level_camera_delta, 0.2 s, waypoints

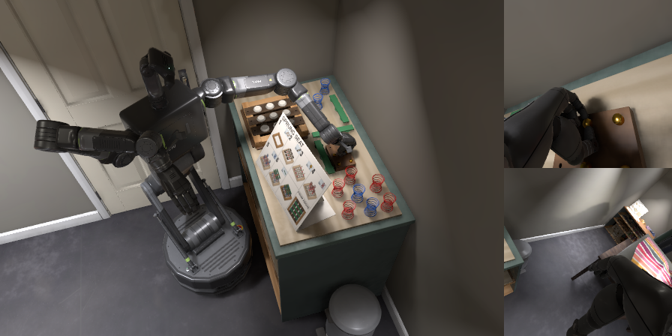R -306 1144 782, 0 100 0, 66 0 -75, 96, tips 15 -12 123, 21 106 124, 4 106 125, -13 107 122, -28 104 102. L 323 1571 1284, 0 100 0, -81 0 -59, 4, tips 18 -33 105, 19 -61 106, 6 -43 72, -10 -41 64, -21 -39 58. Base. Camera 1607, -6 79 61, 100 8 0

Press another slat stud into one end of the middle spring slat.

R500500500 L500499500500500500496t501491497i501508497m500500497r500500497l501499497 B500500500
